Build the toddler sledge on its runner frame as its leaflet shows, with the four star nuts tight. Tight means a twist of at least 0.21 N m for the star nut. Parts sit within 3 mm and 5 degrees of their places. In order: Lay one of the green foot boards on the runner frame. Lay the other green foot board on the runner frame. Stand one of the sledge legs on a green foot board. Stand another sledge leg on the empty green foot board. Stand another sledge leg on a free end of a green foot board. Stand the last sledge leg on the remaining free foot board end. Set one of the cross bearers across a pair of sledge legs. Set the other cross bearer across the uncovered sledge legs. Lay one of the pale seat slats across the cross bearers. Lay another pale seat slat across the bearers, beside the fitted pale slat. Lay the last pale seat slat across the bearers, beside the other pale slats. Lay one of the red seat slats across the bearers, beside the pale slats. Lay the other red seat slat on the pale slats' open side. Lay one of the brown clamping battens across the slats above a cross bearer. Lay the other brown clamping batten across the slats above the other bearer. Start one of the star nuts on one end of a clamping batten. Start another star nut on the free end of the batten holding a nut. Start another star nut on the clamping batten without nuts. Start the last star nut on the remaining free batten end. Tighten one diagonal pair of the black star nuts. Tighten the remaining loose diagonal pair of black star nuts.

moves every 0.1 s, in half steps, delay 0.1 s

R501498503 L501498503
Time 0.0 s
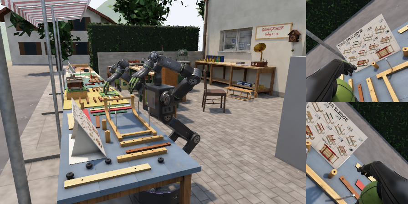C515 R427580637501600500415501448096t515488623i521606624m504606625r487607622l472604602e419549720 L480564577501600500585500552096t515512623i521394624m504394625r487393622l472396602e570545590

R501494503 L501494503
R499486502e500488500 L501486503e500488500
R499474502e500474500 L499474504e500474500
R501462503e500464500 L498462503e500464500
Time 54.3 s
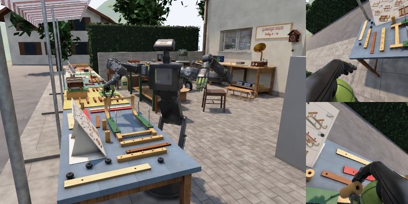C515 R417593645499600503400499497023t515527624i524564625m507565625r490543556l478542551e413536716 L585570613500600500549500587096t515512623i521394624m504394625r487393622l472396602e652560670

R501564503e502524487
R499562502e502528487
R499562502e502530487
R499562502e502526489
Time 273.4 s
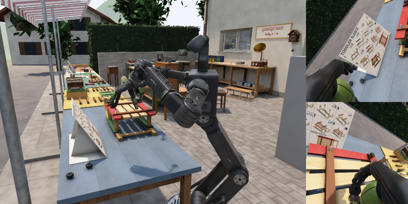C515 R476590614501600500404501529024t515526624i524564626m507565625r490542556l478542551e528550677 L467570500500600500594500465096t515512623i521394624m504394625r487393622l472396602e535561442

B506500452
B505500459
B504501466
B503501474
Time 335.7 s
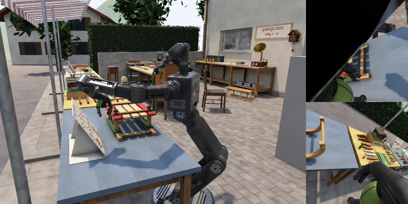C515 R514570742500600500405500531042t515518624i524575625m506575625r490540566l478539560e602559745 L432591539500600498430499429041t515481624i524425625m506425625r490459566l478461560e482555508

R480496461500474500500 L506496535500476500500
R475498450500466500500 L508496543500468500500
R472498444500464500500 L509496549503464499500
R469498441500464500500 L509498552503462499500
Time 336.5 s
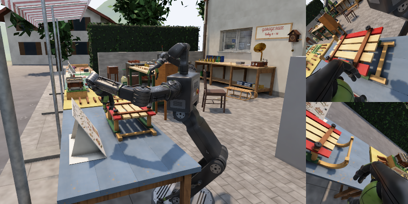C515 R503569721500600500401500486042t515518624i524575625m506575625r490540566l478539560e592552747 L435590557501600498468499405041t515481624i524425625m506425625r490459566l478461560e488559503

R469498441499462502500e460470500 L509498552502464501500
R471498443499464502500e455476499 L510498550502464501500
R471498443500464500500e450480500 L510498550500462500500
R471498443500462500500e446480498 L509498552500462500500
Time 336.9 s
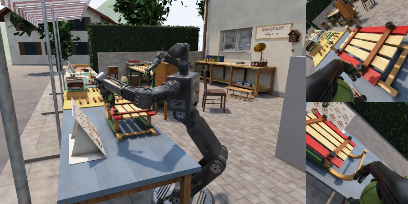C515 R496569708500600500409500459042t515518624i524575625m506575625r490540566l478539560e582546747 L437591568500600499495499400041t515481624i524425625m506425625r490459566l478461560e490561502

R471498443499462502500 L509498552502462501500
R471500443500462500500 L509498552502462501500
R471498443500464500500 L510496550501464498500
R471498443499464502500 L511498545501470498500
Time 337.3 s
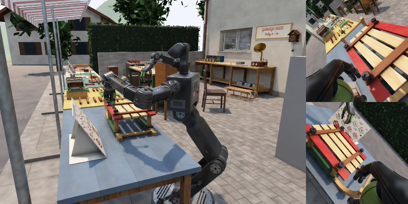C515 R489569696500600500425500434042t515518624i524575625m506575625r490540566l478539560e569542746 L438591579500600499523499403041t515481624i524425625m506425625r490459566l478461560e490561501

R471498443499462502500 L509500537502474501500
R471498443500462500500e432486479 L506508523502482501500
R472500441500462500500e433486475 L504516512500486500500
R472508441500464500500 L502514504500466500500
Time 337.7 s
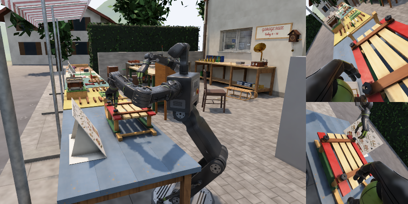C515 R482569683500600500446500416042t515518624i524575625m506575625r490540566l478539560e554540743 L440591587500600500541500409041t515481624i524425625m506425625r490459566l478461560e489559503

R472522444500464500500 L504504501500438500500
R477542451499468502500 L504498501498420499500
R482562462499474502500 L503496502498410499500e481476514
R488576475500482500500 L504496505498404499500
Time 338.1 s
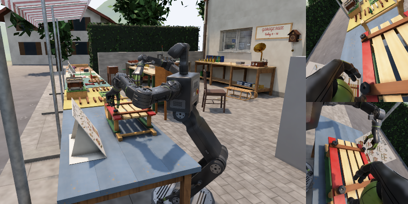C515 R476574671500600500470500405042t515518624i524575625m506575625r490540566l478539560e540541737 L440594587500600500574500432041t515481624i524425625m506425625r490459566l478461560e489560502

R493584486500488500500e478536497 L502496504500400500500
R497576493e490530501 L502500504498396499500e438434562
R501554498 L503498502498392499500
R503528502501488503500 L503496502498390499500
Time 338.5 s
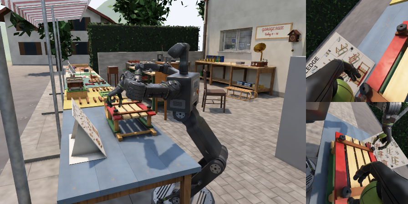C515 R473591667501600500480500402042t515518624i524575625m506575625r490540566l478539560e534548736 L440594588501600501600499499041t515481624i524425625m506425625r490459566l478461560e479550511

R503510502499468502500 L505498503497392498500e440440599
R503500499500450500500 L505500503498392496500e457432598
R501498498500438500500 L503498502498392496500e473432592
R503498499502432501500 L503496499498418499500
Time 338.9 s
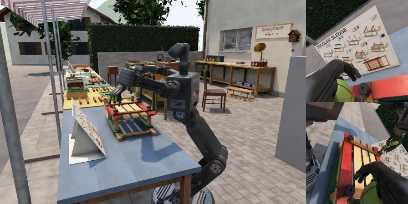C515 R473595667500600500501500400042t515518624i524575625m506575625r490540566l478539560e530552734 L440594588500600501570499571041t515481624i524425625m506425625r490459566l478461560e468536530

R504498498502432501500 L503496499498462499500
R504496498501450498500e463500466
R504496498501476498500 L504498498500500500500
hold
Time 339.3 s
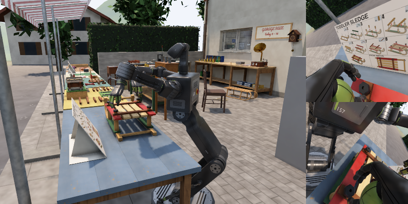C515 R473595667500600499545499411042t515518624i524575625m506575625r490540566l478539560e521554727 L440593588500600500539500592041t515481624i524425625m506425625r490459566l478461560e465531538

hold
hold
hold
hold
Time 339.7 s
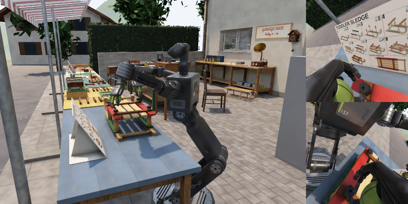C515 R474595667500600500548500412042t515518624i524575625m506575625r490540566l478539560e520553726 L440593588500600500540500592041t515481624i524425625m506425625r490459566l478461560e465531538

R504498498
R506496499
hold
hold
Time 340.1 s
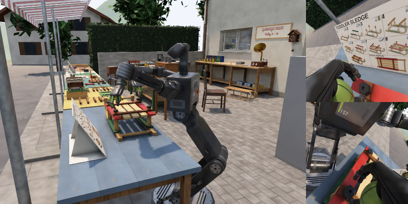C515 R474595666500600500548500412042t515518624i524575625m506575625r490540566l478539560e520553726 L440593587500600500540500592041t515481624i524425625m506425625r490459566l478461560e465531538

R503500499
R502506501500506500500 L502506501500496500500
R501512503500510500500 L503514499500494500500
R499518504500512500500 L504522501500494500500
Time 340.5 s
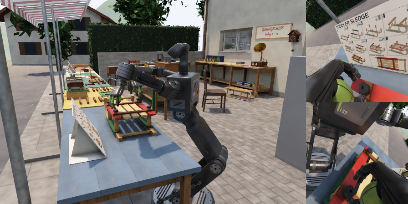C515 R474595666500600500545500411042t515518624i524575625m506575625r490540566l478539560e521554727 L440595587500600500538500593041t515481624i524425625m506425625r490459566l478461560e465532538

R501522503500512500500 L503526502500494500500
R501526503500510500500 L502524501
R502526501 L503518499e496502507
R504516501 L503508499
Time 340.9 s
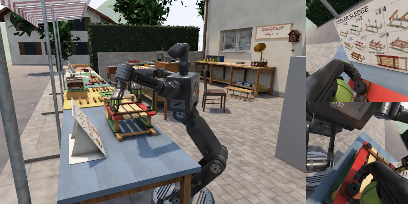C515 R473601667501600500538500408042t515518624i524575625m506575625r490540566l478539560e522556728 L440600588500600500535500594041t515481624i524425625m506425625r490459566l478461560e464534540

hold
L504498501
hold
Rt500505500i500496500m500496500 Lt500495500i500505500m500505500
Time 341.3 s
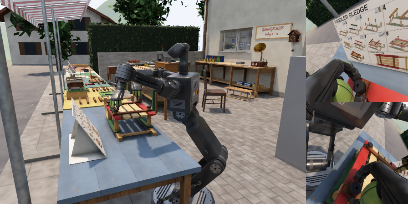C515 R473602667501600500538500408042t515518624i524575625m506575625r490540566l478539560e522557729 L440601588500600500535500594041t515481624i524425625m506425625r490459566l478461560e463534540

L502498501
R502498501499502502500i500496500m500496501 L502498501500502500500i500505500m500505500
Rt500504500i500496500m500496501 Lt500496500i500505500m500505500
R502498501500502500500i500496500m500496500 L502496501499502502500i500505500m500505500
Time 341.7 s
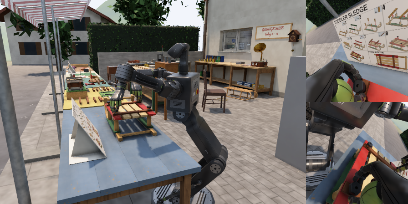C515 R473602667500600500537500407033t515523624i524570625m506571625r490540566l478539560e523557729 L440601588500600500536500593032t515477624i524430626m506430625r490459566l478461560e463534540

R503498499500502500500t500504500i500496500m500495500 L502496501499504502500t500496500i500501500m500499500
R504498501500504500500t500499500i500501500m500495500 L503498502500504500500t500495499i500504499m500503499
R503498502i500501500m500495500 Lt502481495i499511497m500510496r500500498l500500498
R502498501500506500500t501514497i499493499m500494498r500500499l501500499 L503498502500506500500t503469488i498518494m499517493r500500497l501500497
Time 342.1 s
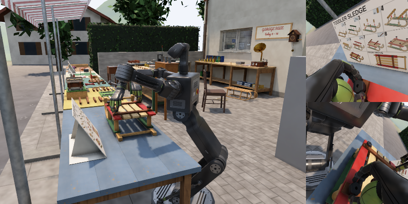C515 R473602667500600500536500407029t515523625i524569625m506567626r490540566l478539560e523557729 L440601588500600500538500593028t515474624i524432626m506432625r490459566l478461560e464534540

R502498501500524500500t502527491i498486496m500488494r500500497l501500497 L503498502500528500500t504465485i497520493m499519492
R503498502500544500500t503530490i498486496m499487494e531492525 L503496502502552501500t504465485i497520493m499519492r500500497l501499497
R503498502499566502500t503528491m499487494r500500497l501500497 L502496501502576501500r500500497
R503498502499582502500t504529490i499485496m499485494r500500497l501501497e559478538 L502496501501594503500l500500498
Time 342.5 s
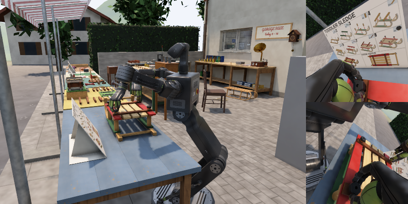C515 R473602667501600500513500401025t514526624i523567625m506566625r490540563l479539557e526557732 L440601588501600500561499579024t515472624i525434625m505433625r490460562l479460556e465534536

R503498502499590502500t504533487i498483495m500484493 L503496502501600503500r500499497l500500498
R503498502500588500500t505536485i498481494m500482492r500500497l500500498 L503498502502602501500
R502498501499582502500i497481493l500500498e539446509 L502498501502594501500r500499497l500499498
R502498501499576502500r500501497l500500498 L502496501501586503500
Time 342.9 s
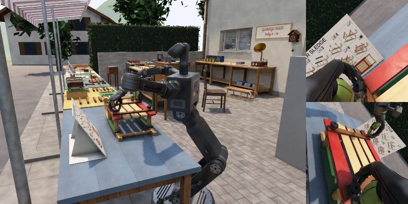C515 R473602667500600500451500413024t514527624i524566625m507566625r490540560l479539554e538551739 L440601588501600500599499517024t515472624i525434625m505434625r490459559l478460553e474543518

R503498502499572502500l500501498e518438490 L503496502501584503500
R503498502500572500500 L503498502501584503500r500499498l500499498
R504498501498574499500r499501499l500501499e491472485 L503498502502582501500
R504498501498576499500e477500487 L503498502502584501500
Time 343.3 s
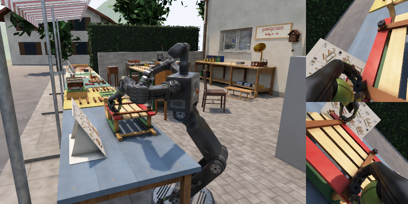C515 R473602667500600501413501451024t514527624i523566625m507566625r491541557l479540552e542538737 L440601588500600500590500457023t515472624i525434625m505434625r490458556l478459551e486556505

R503498502499578502500 L503498502501588503500
R502498501499580502500t506536485r500501499l500501499 L503498502501590503500
R503498499500580500500 L503498502502590501500
R502498501500580500500 L503498502502592501500
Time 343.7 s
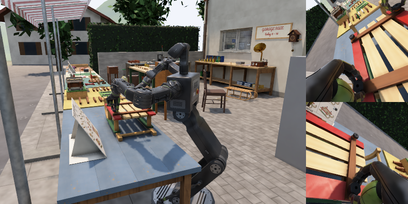C515 R473602667500600500400500506024t514527624i523566625m507566625r490542556l478541551e536536733 L441602588500600500546500411023t515473624i525435625m505434625r490458556l478458551e490561502

R502498501500584500500e439474436 L503498502501596503500
R502498501500586500500 L502498504501600503500
R502498501500588500500e443474422 L502496504500602500500
R502498501500592500500 L502496504500604500500
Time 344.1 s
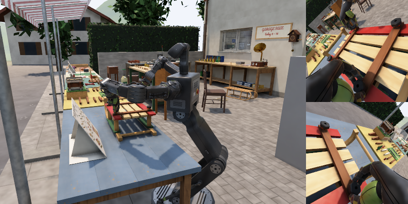C515 R473602667500600500422500563024t514527624i523566625m507566625r490542556l478542551e524532721 L440602588500600500476500403023t517473624i525435625m505435625r490458556l478458551e482556507

R502498501500592500500e452492428 L502496504502604501500t502465485m500516493r500499500
R502498501500592500500 L502498504502604501500
R502498501500592500500e464502443 L503496502499604502500
R502498501498590499500e477484437 L502496504499604502500
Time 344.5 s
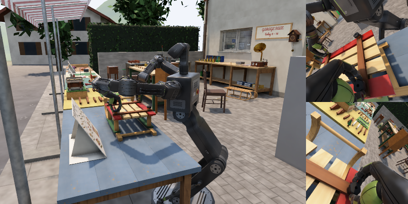C515 R473603667499600500479500598024t514527624i523566625m507566625r490542556l478542551e514530707 L440602588500600501416501446023t517472624i525434625m505435625r490457556l478458551e469550521

R503498502498590499500e486470434 L504498505499606502500e461478575
R502498501498578499500e491480448 L505496503499590502500t500466485i496520493
R502498501498544499500 L503496502497550501500
Rt507536484r500501500
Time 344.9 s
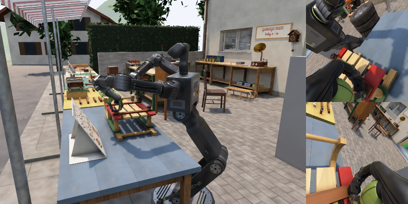C515 R473603667500600500536500593024t514527624i523566625m507566625r490542556l478542551e511525695 L440601588500600501401500510023t518472624i525434625m505434625r490457556l478458551e461546536

hold
hold
Rt504523493i499488497m499489496 L504496501t498478493i497513496m501510496
R503498502500498500500t500504499i500498499m500498499 L503496499497498501500t500496499i499502499m500502499
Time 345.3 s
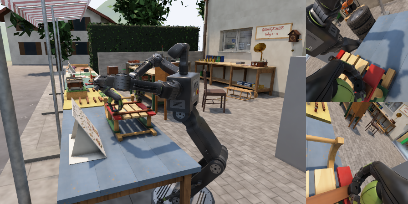C515 R473603667500600500538499592024t515527624i523566625m507566625r490543556l478542551e511525694 L440601588500600501401500513023t518472624i525434625m505434625r490457556l478458551e460546537

Rt499498500i500502500m500502500 Lt500502500i500498500m500498500
R503498499498498499500t500497500i500504500m500504500 L503496499497498501500t500503500i501497500m499497500
R503498499498496499500t500493500i500508500m500508500r500499501l500499501 Lt500508500i500493500m500493500r500501501l500501501
R503500499498492499500i500506500m500507500r500500503 L503496499500492500500t498508500i499493500m501492500r500501502l501503503
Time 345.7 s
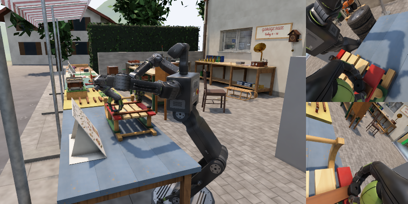C515 R473603667500600501537499593031t514523624i523569625m506569625r490543556l478542551e511525694 L440601588500600500401500511030t518475624i525430626m505431625r490457556l478458551e460546537

R504498501500474500500t501497500i500503500m500504500r500499504l500499504 L503498499500472500500t498505500i499496500m501496500r500502506l500501504
R506498499500450500500r500499503l501499504 L504498498500448500500t498501500i499500500r500501504l501501503
R503498499500426500500t501501500r500498506l501499506 L506498499500424500500t499499500l501500505e524508453
R503498499500408500500t500501500 L504496501500406500500r500502503
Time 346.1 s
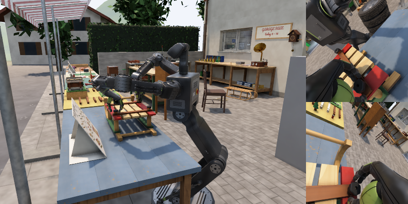C515 R473603667500600500511500599041t515519624i523574625m506574625r490542560l478540555e512524696 L440601587500600500401500484041t516481624i524425626m506425625r490459561l478460555e462548533

R504496501500402500500r500499505l500499504e534482546 L504496501498400499500r500502503l500500504e545512431
R503498502500402500500r500500502l500500502 L504498501498400499500r500501503
R502498504500402500500l500500501 L503498502500400500500
R503498502500402500500e551506572 L503498502500398500500r500499501
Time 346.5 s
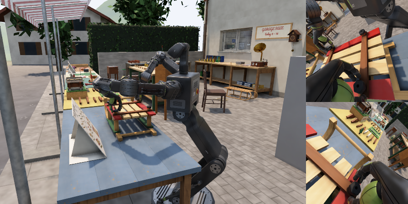C515 R473603666500600500441500581040t515519624i523574625m506574625r490540566l478539559e519521706 L440601587500600499438499421040t515481624i524426626m506426625r490461564l479461559e471550519

R503498502500402500500 L503498502501398498500r500499501
R504498501500402500500 L504498501501400498500r500499501
R502498501500408500500e558530569 L504498501500406500500
R501498503500412500500 L503496502500410500500
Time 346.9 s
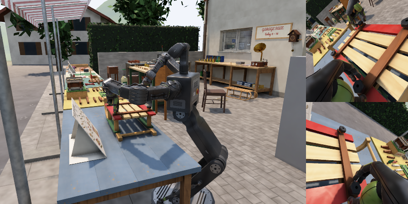C515 R474602666501600500402501521040t515519624i523574625m506574625r490540566l478539559e531524723 L440601588500600500508499400040t515481624i524426626m506426625r490460565l479461559e484557506

R501498503499420502500e546518542 L503496502500416500500
R501498503499428502500 L502498501500424500500
R501498503500432500500 L502498501500430500500
R501500503498434499500 L502498501500432500500
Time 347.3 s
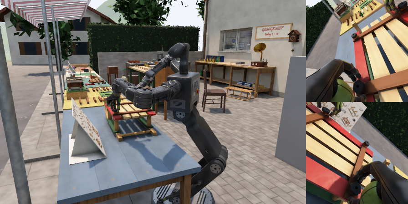C515 R474602666500600501407500464040t515519624i523574625m506574625r490540566l478539559e541528732 L441601588500600500563500422040t515481624i524426626m506426625r490460566l479461559e490561502

R502498501500436500500e504552527 L502496504500432500500
R502498501500436500500e493580529 L502498504498434499500
R503500502500428500500e481606526 L503498502499428497500e460462531
R502500504500416500500e467598510 L503498502499416497500
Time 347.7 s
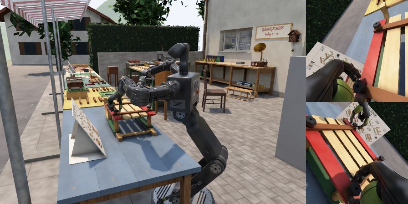C515 R473602666500600500434501425040t515519624i523574625m506574625r490540566l478539559e542540737 L440601588500600500593500462040t515481624i524426626m506426625r490460566l479461559e487558504

R502500504500408500500 L501496503498406499500
R503498499500404500500 L501498503498402499500
R503498499502400501500 L503496502498400499500e435434591
R503498499502400501500 L504498501498398499500
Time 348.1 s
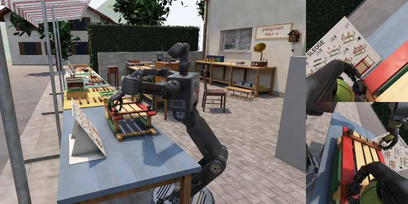C515 R473602667500600500497500400040t515519624i523574625m506574625r490540566l478539559e533556736 L440601588500600501595500530040t515481624i524426626m506426625r490460566l479461559e474547516

R503498499502400501500e429508441 L503498499498398499500e452458591
R503500499503400499500e431494433 L503500499498398496500e462468583
R503498499503422499500 L503498499499420497500
R503498499503462499500 L504498501498460499500
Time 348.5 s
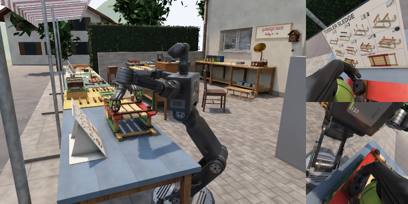C515 R473602667500600499564499423040t515519624i523574625m506574625r490540566l478539559e518558725 L440601588500600500550500586040t515481624i524426626m506426625r490460566l479461559e464537535

hold
hold
hold
R502498501
